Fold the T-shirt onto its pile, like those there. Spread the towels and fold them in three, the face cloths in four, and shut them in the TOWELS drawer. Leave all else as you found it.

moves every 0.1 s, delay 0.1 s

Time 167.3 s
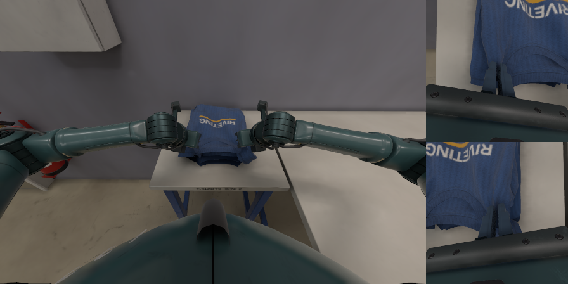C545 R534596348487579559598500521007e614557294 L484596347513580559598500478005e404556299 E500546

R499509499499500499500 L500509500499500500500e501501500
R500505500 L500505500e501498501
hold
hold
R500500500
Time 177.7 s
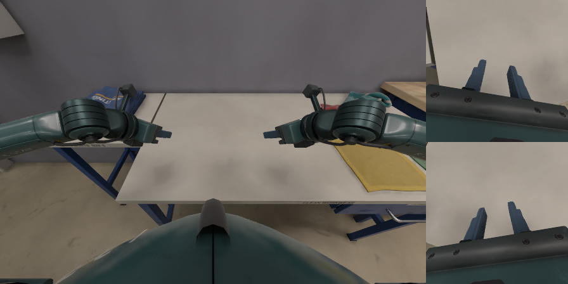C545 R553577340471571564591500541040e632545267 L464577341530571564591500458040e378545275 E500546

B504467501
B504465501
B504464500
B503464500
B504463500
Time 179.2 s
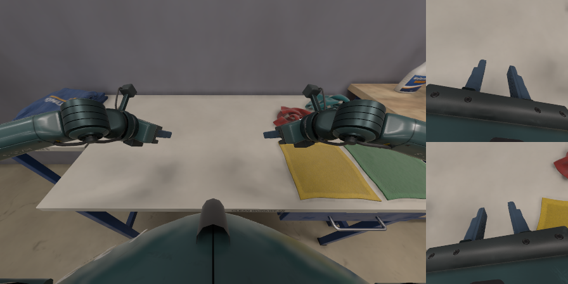C545 R553577340471571564591500541040e632545267 L464577341530571564591500458040e378545275 E500546

B504459500
B504459501
B505459501
B504459500
B504459500
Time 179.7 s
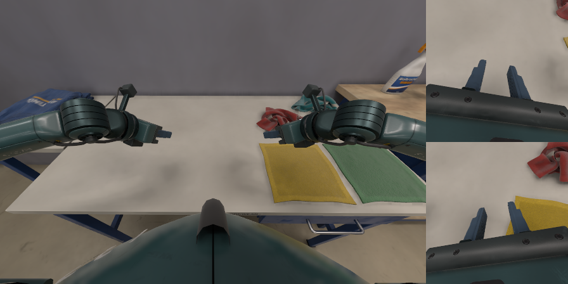C545 R553577340471571564591500541040e632545267 L464577341530571564591500458040e378545275 E500546

B504460500
B504461500
B504461500
B504461500
B504462500
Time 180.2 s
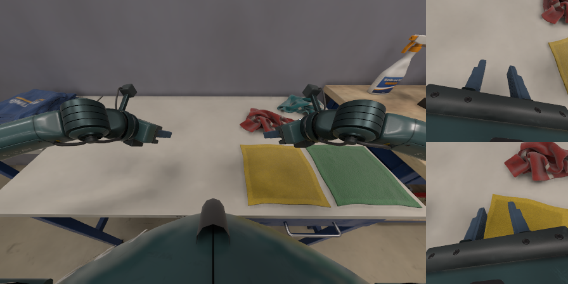C545 R553577340471571564591500541040e632545267 L464577341530571564591500458040e378545275 E500546

B504463501
B504465501
B504465500
B504466500
B503466500
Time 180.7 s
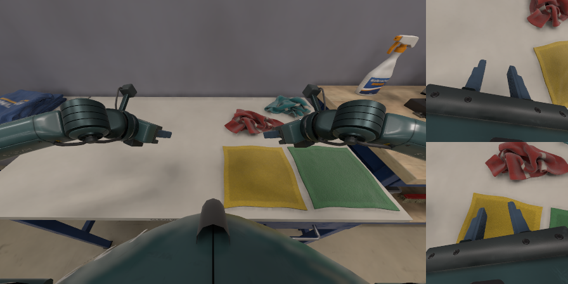C545 R553577340471571564591500541040e632545267 L464577341530571564591500458040e378545275 E500546

B503468500
B503470500
B503471500
B503471500
B503473500
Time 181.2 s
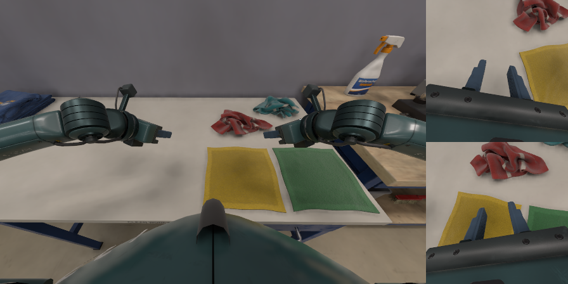C545 R553577340471571564591500541040e633545267 L464577341530571564591500458040e378545275 E500546

B503475501
B503476501
B502478500
B502480500
B502481500
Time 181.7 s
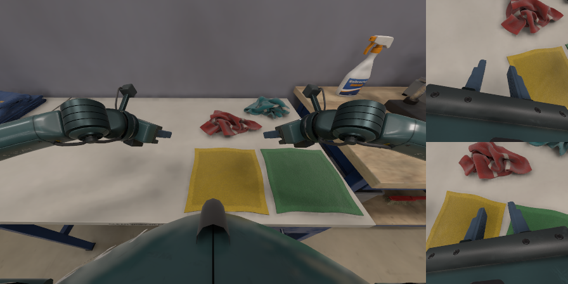C545 R553577340471571564591500541040e633545267 L464577341530571564591500458040e379545275 E500546

B502482500
B501484500
B501486500
B501488500
B501490500
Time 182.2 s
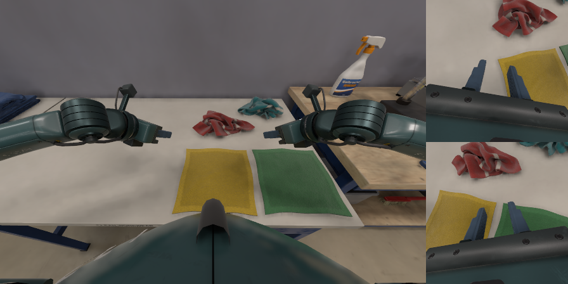C545 R553577340471571564591500541040e634545268 L464577341530571564591500458040e379545275 E500546

B501492500
B501493500
B501495500
B501497500
hold
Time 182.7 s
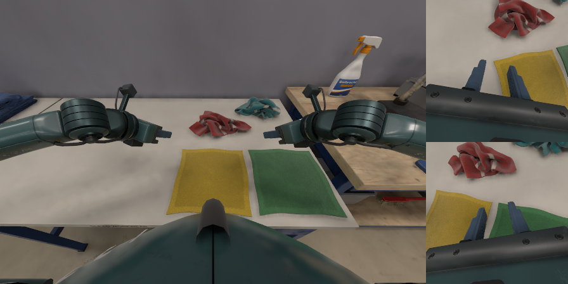C545 R553577340471571564591500541040e634545267 L464577341530571564591500458040e380545275 E500546

hold
hold
hold
R501500505499501500500 L506500504
R501500511498501499503 L512501509499500500503
R501502518498502499500 L518502515498500501500
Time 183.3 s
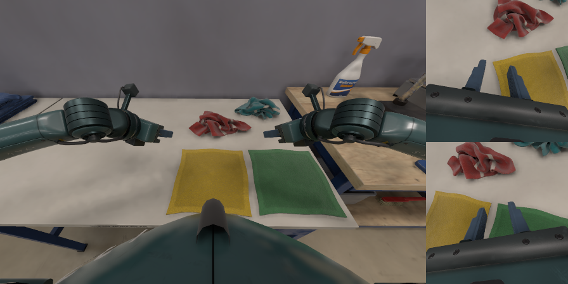C545 R554577342472571564592500540040e634545268 L466577342530571564591500458040e381546276 E500546

R502503523497503499500 L523503520498499501500
R503506527495504499500 L528505523498499501500
R502508530494505499500 L531508524497498502503
R501510531494505499500 L531510524496498502500
R501511532493505499504 L532512524496498502500
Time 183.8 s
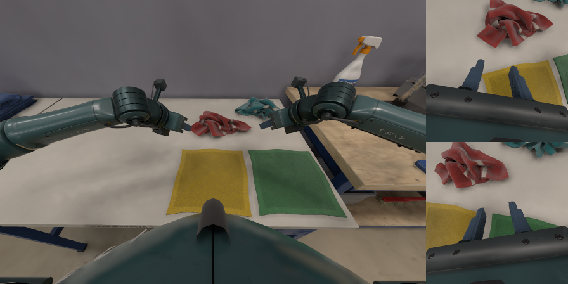C545 R554580355477577559594502534043e629547278 L480580353527575560591500459046e393548293 E500546

R501513532492506500500 L531514524496497502500e536502527
R500515532492507500500 L531516523495497502503
R501517531492507500500 L530517523495497502500
R500518531492507500503 L528519522495497502500
R498521531491508501500 L527522521495496502500
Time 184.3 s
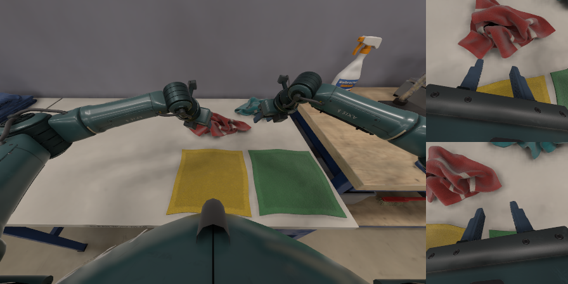C545 R555589372484586549597506522050e618549291 L497589366521581554593500464049e414551307 E500546

R495525529490508502500 L526525519494496502500
R493526525491508502500 L522526516494496502500
R493524521492507502500 L518524513495495501500
R494520516494506502500 L513519510496496501500
R496514511496504502503 L508514507497498501500
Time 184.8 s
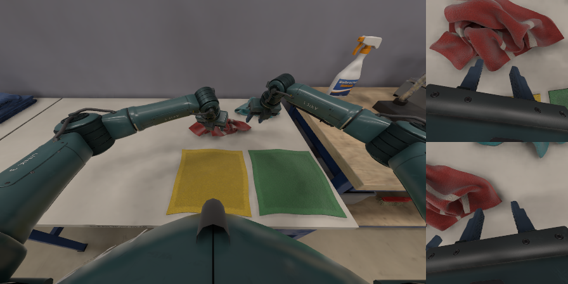C545 R552601386487592536599511507050e603553303 L509601375514587547596500472049e434554313 E500546

R498507506498502501500 L504508503499499500500
R499502502
hold
hold
hold
hold
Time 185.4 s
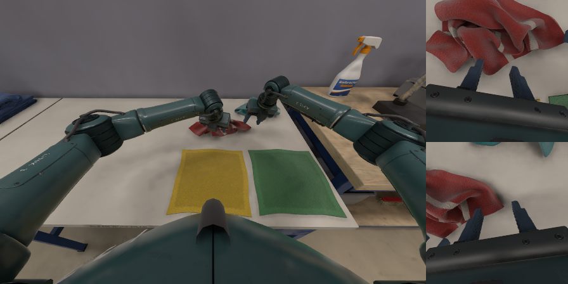C545 R551604388487593534599513504053e598554306 L510604376513588545596500473049e438556313 E500546

R499502501 L497502500500498500500
R499506502 L495505500500495500500
R499511503500501499500 L493509501500493500500
R499514503 L493512501500493500500
R499515502500501499500 L496515501500494500500
R500514502500501498500 L498515502500496500500
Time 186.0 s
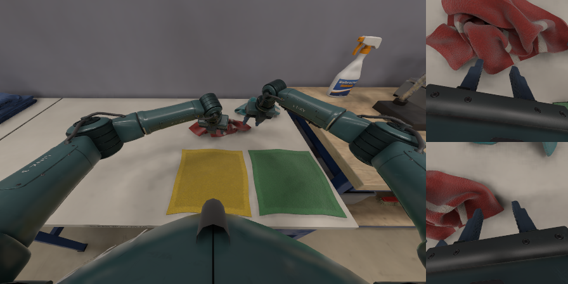C545 R551608389488593534599512503053e596556306 L507608376509588546598500482049e438557313 E500546

R501511501 L500513502
R500508500 L500509501
L500505501
hold
hold
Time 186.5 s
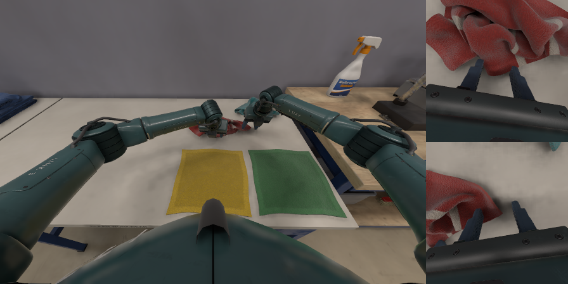C545 R551613390490593534599510502053e595558306 L507613377507588547599500485049e439560312 E500546

hold
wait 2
R500501501
R500502501
R500502500
R500502500 L500502500
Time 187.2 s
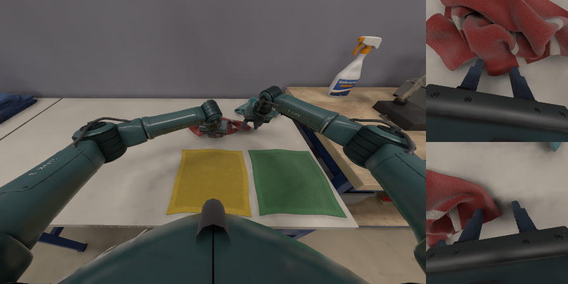C545 R551614390490593534599510502053e595558306 L507613377507588547599500485049e439560312 E500546

R500502500
L500501500
R500502500
R500501500500500500493 L500501500499500500493
R499501500
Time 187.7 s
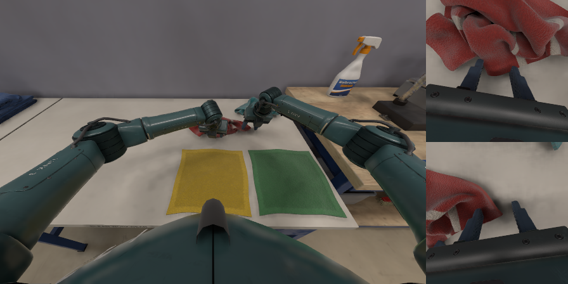C545 R551614390490593534599510502053e595558306 L507613377507588547599500485049e439560312 E500546

R497500500500500500487 L501501500500500500491
R497500500
R497500500500500500493 L502501500500500500495
hold
R498500500500500500490 L501501500500500500493
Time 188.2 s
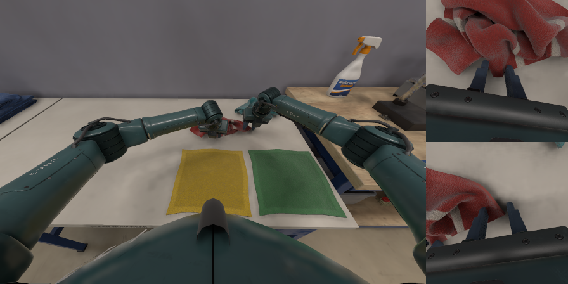C545 R550615390490593534599510502032e594558307 L507614377507588547599500485030e440560312 E500546

R497501500500500500490 L501501500
R497501500500500500494 L501501500500500499494
R497502500 L501501500
R497502500500500500493 L501501500499500500493
R497502500
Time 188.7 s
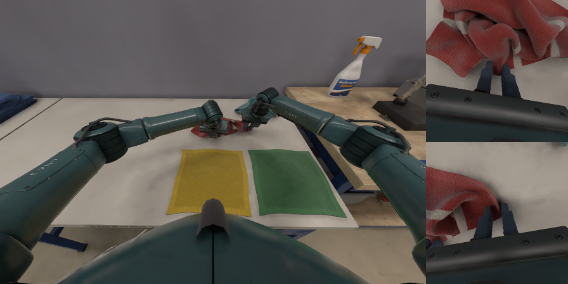C545 R548615390490593534599510502017e593558307 L508614377507588547599500486017e440560312 E500546

R498502500500500500496 L501501500500500500494
R497502500
R498503500500500500495 L501502500500500500495
R497502500 L501502500499500500495
L501502500
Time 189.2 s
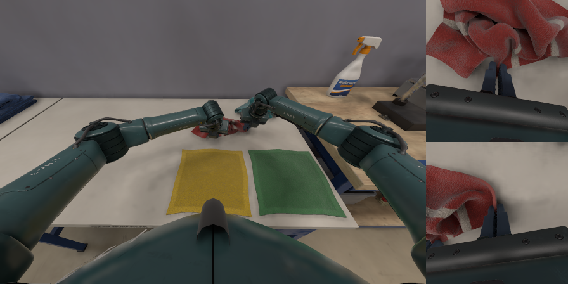C545 R547615390490593535599510503003e593559307 L508614377507588547599500486006e440560313 E500546

hold
hold
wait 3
R500496499 L498495501500501500500
R501488498500499499500 L495489502
R502478498502498498500 L492480504501501500500
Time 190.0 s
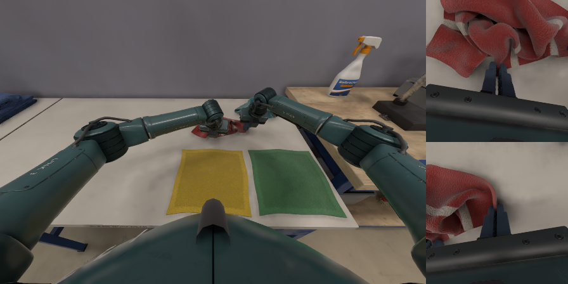C545 R546614389490593534599510503003e592558307 L508612377507588546599500485006e440560312 E500546

R502470497503498498500 L490473504502501500500
R502465496503498499500 L487467504502502500500
R502463495504497499500 L485465504502503500500
R500462495505497498500 L485464503503503500500
R499462495506496498500 L484463502504503499500
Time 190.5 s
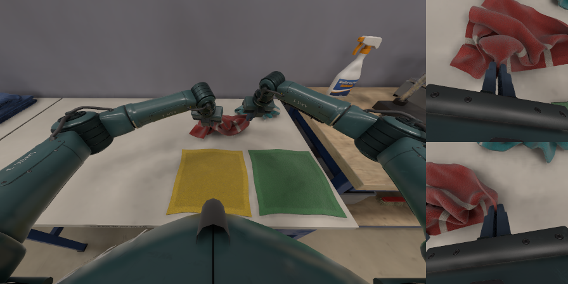C545 R547597387491591540599507507003e598552306 L501597379509587549598500481006e433553313 E500546

R499464495508496498500 L483464502505504499500
R498464495509495499500 L483464502506504499500
R497464495510495499500 L483464502507504499500
R496465494510495499500 L483465502507504498500
R496465494511495500500 L483464502507504498500
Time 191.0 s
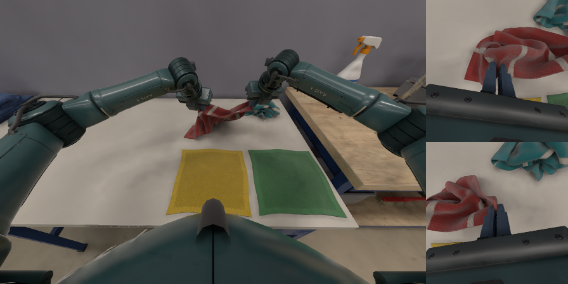C545 R546577385489584553599502516003e604545304 L492577380515581557597500475006e422546311 E500546

R496465494511495501500 L484464501507504498500
R496464494511495501500 L485464501508504498500
R496462494510495502500 L486462501508503497500
R495462494509496502500 L488462500507503498500
R497463494509496502500 L489462499507502498500
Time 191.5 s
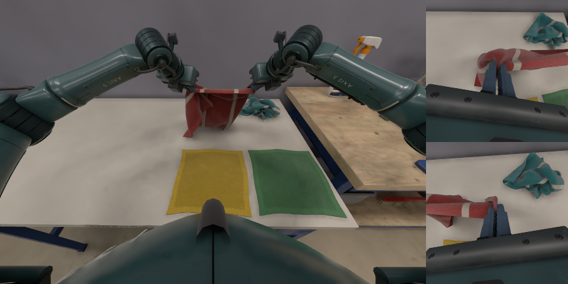C545 R544557381482572567597501525003e610541300 L484557380523571567595500468006e411540307 E500546

R497462493508496502500 L489461498508502498500
R498462492508496502500e506487495 L489461497507502498500e494494496
R498461493508497502500 L489461495507502498500e487486491
R499462493507497502500 L489462494507501498500
R499461492507498502500 L489461493508500498500
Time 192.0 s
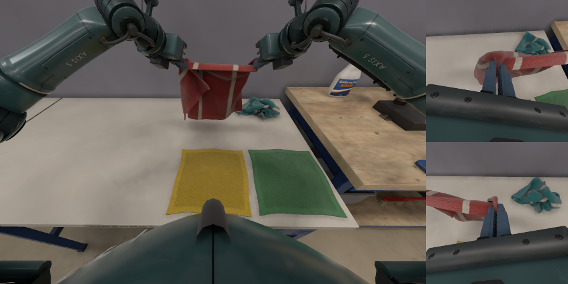C545 R540536377473559576595501533003e612535298 L480536378530560574593500463006e405535303 E500546

R500461492507498501500 L489462493508500498500
R500465493506498501500 L490464493507500498500
R501469494505499501500 L491468494506500498500
R502475496504500501500 L493475495505499498500
R502483498503500500500 L494483497503499499500
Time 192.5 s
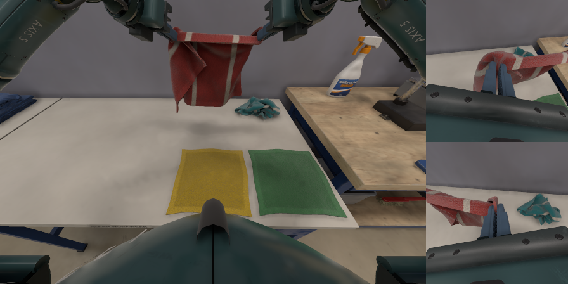C545 R538517373467549581593501537003e613529297 L477517374535549580592500460006e401529300 E500546

R503491500 L494491499
hold
hold
hold
hold
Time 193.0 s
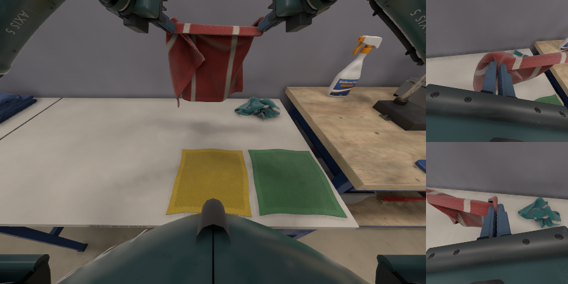C545 R538514373466547581592500538003e612528297 L477513373536547581592500460006e401528299 E500546

R505500501 L495500502
R505497501e502494498 L496497502e499495499
R505491501e502488498 L496491501e499489499
R504485501e502483499 L495485501e499483499
R504480501e501479499 L495479501e499478499
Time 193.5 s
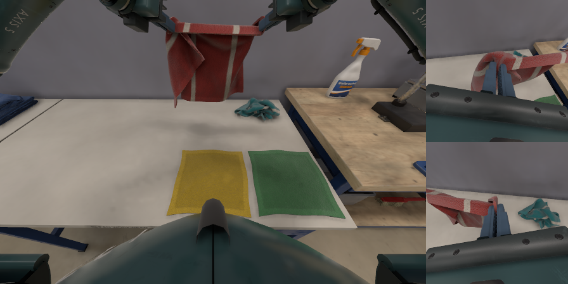C545 R538513372466547581592500538003e612528297 L477513373536547581592500460006e401528299 E500546

R504475501e500476500 L495474502e501476500
R505475501e500477500 L496475502e501476500
R505478501e501478499 L496479502e500478499
R504481502e501481499 L495482502e499481499
R504484502e501483499 L495484501e499483499
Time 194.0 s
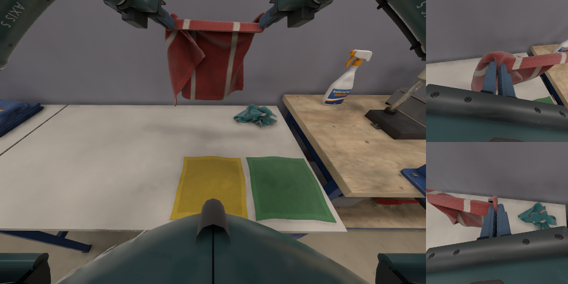C545 R538511372466547581592500538003e612527297 L477511373536547581591500460006e401527299 E500546

R504486501e501484499 L495485501e499484499
R505486501e502485499 L496486502e499485500
R505483501e502482499 L496482502e499481500
R504480501e502479499 L496480502e499478499
R504480501e501479499 L495480501e499479499
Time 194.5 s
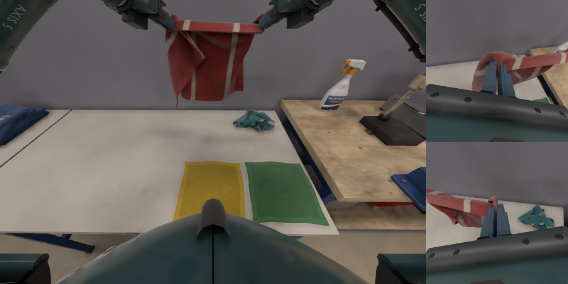C545 R538512373466547581592500538003e612528297 L477512373536547581591500460006e401528299 E500546

R504482501e501481499 L495482501e499481499
R504483501e501482499 L495483502e499482499
R504484501e501483499 L495484502e499483499
R504487501e502485499 L495487502e498484499
R504493501e503488498 L495493502e497488499
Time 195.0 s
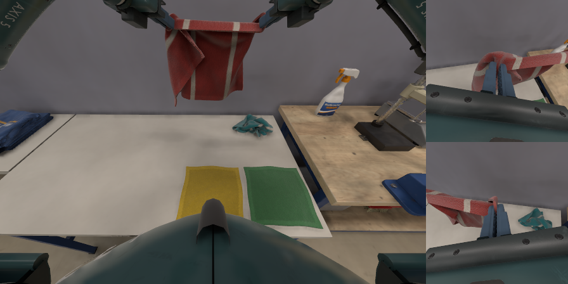C545 R538512372466547581592500538003e612527297 L477512373536547581591500460006e401527299 E500546

hold
R505501502
hold
L496500501
hold
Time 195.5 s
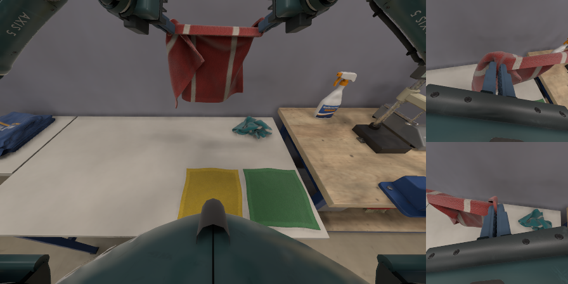C545 R538514373466547581592500538003e613528297 L477514373536547581592500460006e400528299 E500546

hold
hold
hold
hold
hold
hold
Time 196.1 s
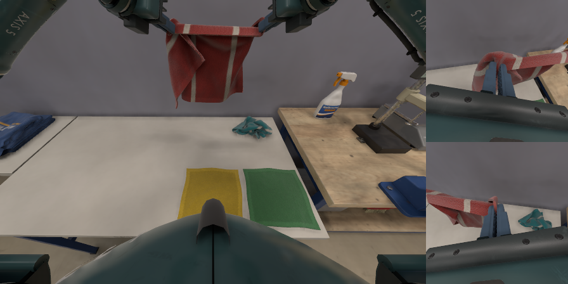C545 R538514373466547581592500538003e613528297 L477514373536547581592500460006e400528299 E500546

hold
hold
B500501500
B500503500
B499506500
B498509500
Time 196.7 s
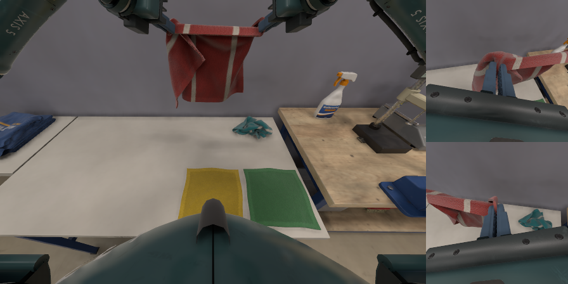C545 R538514373466547581592500538003e613528297 L477514373536547581592500460006e400528299 E500546

B498511500
B498514499
B498517499
L495501502 B497519499
B496521500
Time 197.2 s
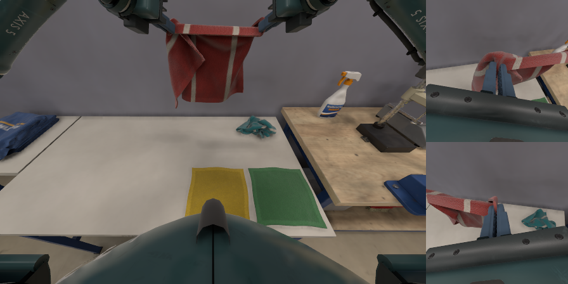C545 R538514373466547581592500538003e613528297 L477514373536547581592500460006e401528299 E500546

B496524500
B496526499
B496528499
B496530499
B495532499
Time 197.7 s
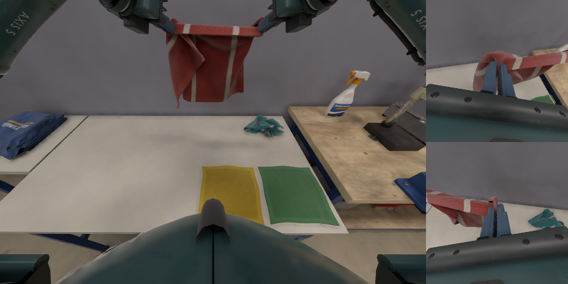C545 R538514373466547581592500538003e614528297 L477514373536547581592500460006e402528299 E500546

B494534499
B494535499
B495536499
B495537499
B494539499
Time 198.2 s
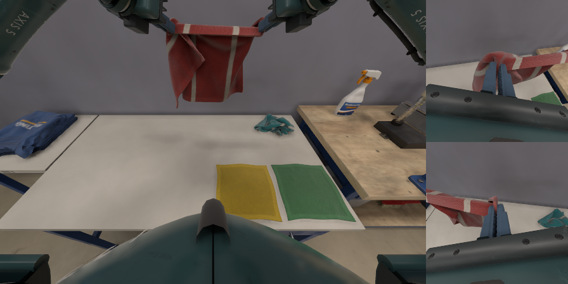C545 R538514373466547581592500538003e614528297 L477514373536547581592500460006e402528299 E500546

B493540499
B494539499
B494540499
L497501502500498501500 B494541498
L495501502 B494541498
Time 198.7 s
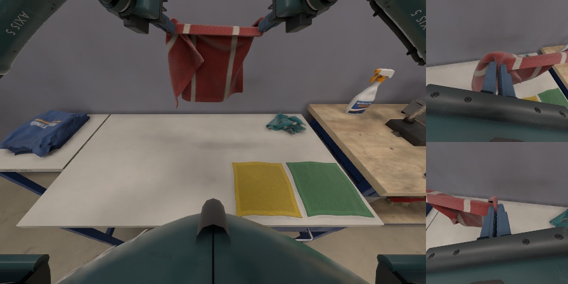C545 R538514372466547581592500538003e614528297 L477514373536547581592500460006e402528299 E500546

B494540499
B493539499
B494538499
B494538499
B494538499
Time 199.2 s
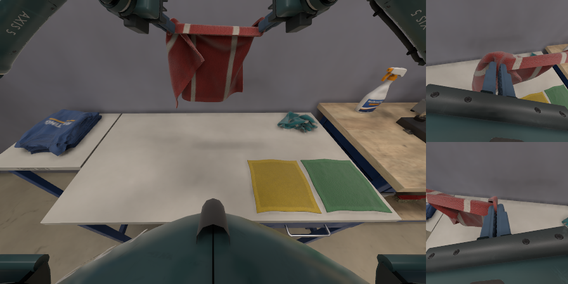C545 R538514373466547581592500538003e614528298 L477514373536547581592500460006e402528299 E500546

B494537499
B495536499
B495533499
B495531499
B495530499
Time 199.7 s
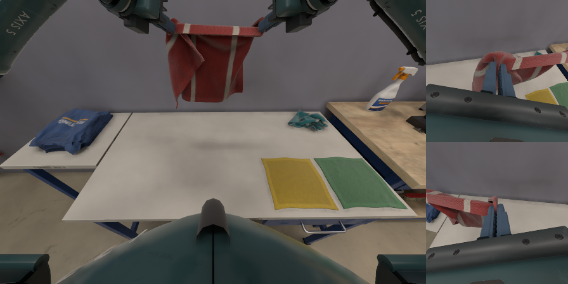C545 R538514372466547581592500538003e614528297 L477514373536547581592500460006e402528299 E500546

B496529499
B496526499
B496524499
B496521500
B497519500
